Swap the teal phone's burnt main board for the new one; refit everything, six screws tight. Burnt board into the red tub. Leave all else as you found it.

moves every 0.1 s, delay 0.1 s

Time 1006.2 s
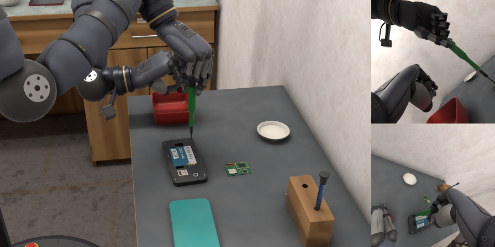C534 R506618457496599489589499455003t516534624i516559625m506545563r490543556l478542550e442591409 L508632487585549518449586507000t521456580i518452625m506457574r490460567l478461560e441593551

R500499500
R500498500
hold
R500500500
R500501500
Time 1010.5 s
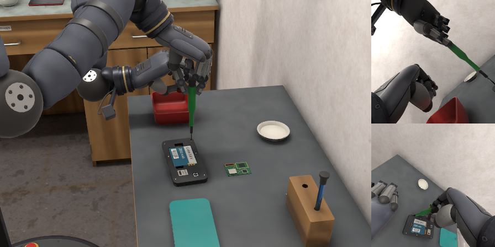C534 R506618457502599488600498501002t518535624i516559625m506545563r490543556l478542550e441587393 L508632487585549518449586507000t521456580i518452625m506457574r490460567l478461560e441593551

hold
hold
R499505499499496500500
R499505499499493500500
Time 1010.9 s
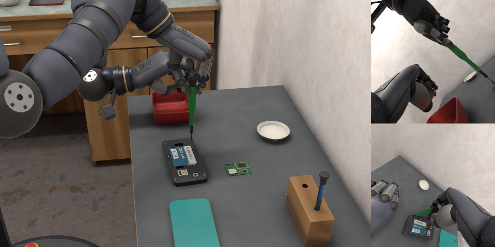C534 R506618457502599489600499502002t518535624i516560625m506545563r490543556l478542550e441587393 L508632487585549518449586507000t521456580i518452625m506457574r490460567l478461560e441593551

R499505499500488501500
R499505499500485501500
R500505499500487501500t498517494
R500505500500490501500
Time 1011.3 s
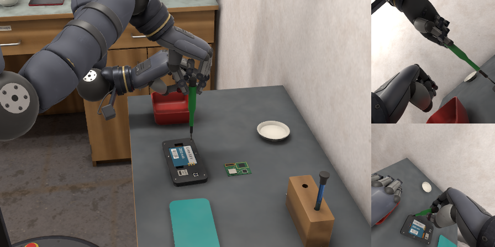C534 R506618457504599489598498518002t518535624i516560625m506545563r490543556l478542550e441585389 L508632487585549518449586507000t521456580i518452625m506457574r490460567l478461560e441593551

hold
hold
R499504499t503518494
hold
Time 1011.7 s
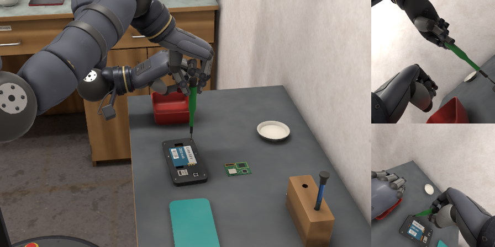C534 R506618458505599489597498526002t513535624i517559625m506545563r490543556l478542550e441584386 L508632487585549518449586507000t521456580i518452625m506457574r490460567l478461560e441593551

hold
R499503499
R499501499
R500498499t505518493
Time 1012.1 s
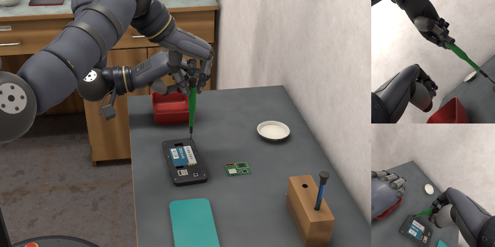C534 R506618457505599489596498526002t513535624i517559625m506545563r490543556l478542550e441584386 L508632487585549518449586507000t521456580i518452625m506457574r490460567l478461560e441593551

R500496499499501500500
R499496501500510499500
R498498503500521498500
R499500503499534499500e501513537
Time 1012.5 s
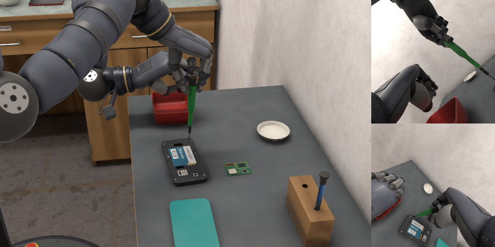C534 R506617457504599489598498521002t515535624i517559625m506545563r490543556l478542550e441585388 L508632486585549518449586507000t521456580i518452625m506457574r490460567l478461560e441593551

R500500502499542500500
R501500502500538500500
R500500501500528500500
R500500499499516500500
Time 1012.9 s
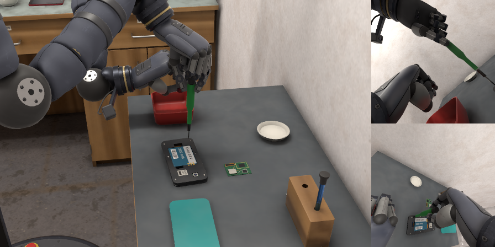C534 R506617458498599488595498468002t515535624i517559625m506545563r490543556l478542550e442590405 L508632487585549518449586507000t521456580i518452625m506457574r490460567l478461560e441593551

hold
hold
R500501500
hold
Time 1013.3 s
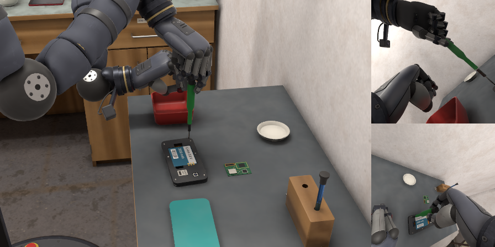C534 R506617458497599488589497455002t515535624i517559625m506545563r490543556l478542550e442591410 L508632486585549518449586507000t521456580i518452625m506457574r490460567l478461560e441593551

Rt505518493
hold
hold
hold
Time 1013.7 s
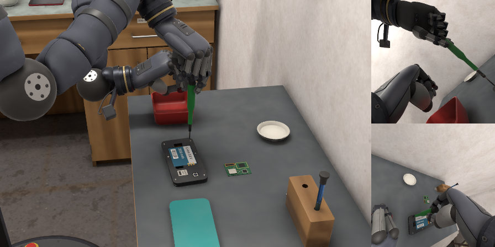C534 R506617458497599487589497455002t517535624i517559625m506545563r490543556l478542550e442591410 L508632487585549518449586507000t521456580i518452625m506457574r490460567l478461560e441593551

Rt501518494
hold
hold
hold
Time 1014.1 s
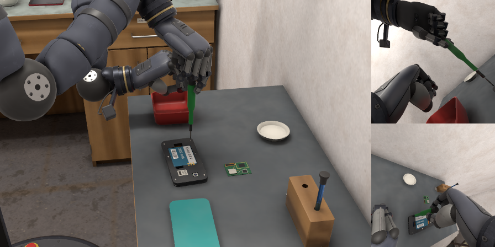C534 R506617458497599488590497456002t518535624i517559625m506545563r490543556l478542550e442591409 L508632487585549518449586507000t521456580i518452625m506457574r490460567l478461560e441593551

hold
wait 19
R499499500499500499500t500518493
R498499500498500499500
hold
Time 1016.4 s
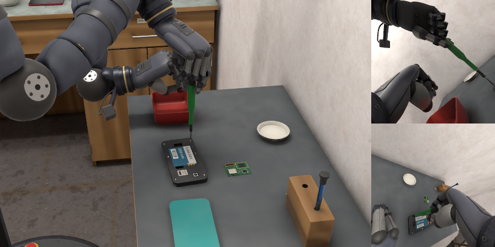C534 R506617458497599487590496456002t517535624i517559625m506545563r490543556l478542550e442591410 L508632487585549518449586507000t521456580i518452625m506457574r490460567l478461560e441593551

R499500500
hold
hold
hold
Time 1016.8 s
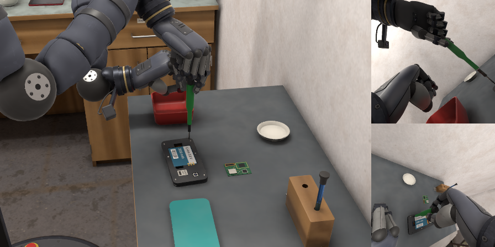C534 R505617458497599486589496456002t516535624i517559625m506545563r490543556l478542550e442591410 L508632487585549518449586507000t521456580i518452625m506457574r490460567l478461560e441593551

hold
hold
hold
hold
R500500500500500499500
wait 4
R501500500
hold
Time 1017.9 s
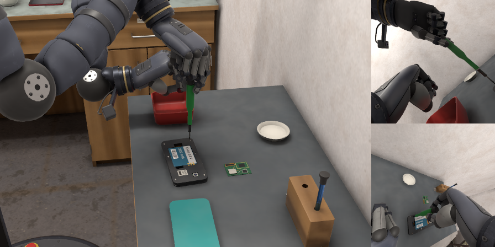C534 R505617458498599486589495456002t516535624i517559625m506545563r490543556l478542550e442591409 L508632487585549518449586507000t521456580i518452625m506457574r490460567l478461560e441593551

R501500500
R501501500
R500502500
R500502500
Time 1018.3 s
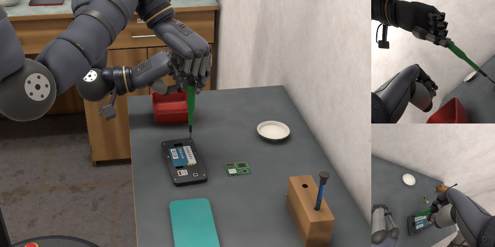C534 R506617458498599486589495456002t516535624i517559625m506545563r490543556l478542550e442591409 L508632487585549518449586507000t521456580i518452625m506457574r490460567l478461560e441593551

R499502500
hold
hold
R500501500
